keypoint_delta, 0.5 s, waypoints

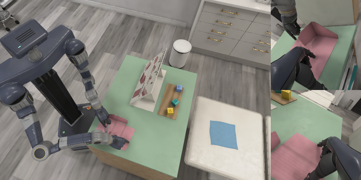R -83 1187 317, 3 96 28, 96 6 -29, 71, tips 15 -12 123, 15 104 124, 6 43 74, -10 40 66, -22 39 59. L -222 1192 455, -2 100 3, -56 -4 83, 68, tips 15 12 123, 15 -97 126, 6 -44 74, -10 -40 66, -22 -39 60. Base. Camera 1209, 1 86 52, 100 -2 0

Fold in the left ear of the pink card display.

R483430489495501499505501499t500500500i500502500m500500500r500500500l500500500 L517432500487497504497502500t500500501i500492498m500500500r500500500l500500499 B500500500
